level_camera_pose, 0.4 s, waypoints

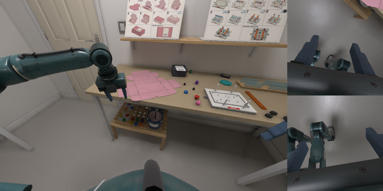R 415 269 138, -13 99 6, 99 13 -8, 110. L -123 293 359, 7 98 18, 99 -9 14, 60. Base. Camera 412, 0 62 79, 100 0 0
R604567285487599506599513492110 L469573340507598518599491514060 B500500500

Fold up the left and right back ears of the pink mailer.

R586573316465593510594535499110
